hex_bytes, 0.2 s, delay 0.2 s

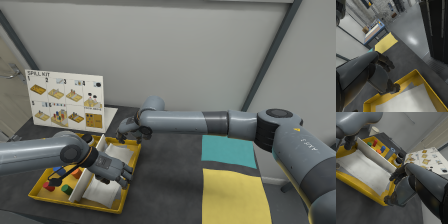R -158 574 388, -1 100 1, -99 -2 15, 47, tips 17 15 123, 26 79 125, 6 79 125, -15 79 121. L -184 577 214, 0 100 0, -99 0 14, 48, tips 17 -15 123, 26 -79 125, 6 -79 125, -15 -79 121. Base. Head -5 46. Camera 702, 0 72 70, 100 0 0

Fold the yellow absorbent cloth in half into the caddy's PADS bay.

7E065C82180080080081B8008008008008008008008008008008008007E965C820800800800802800800800800800800800800800800800800800800800800800
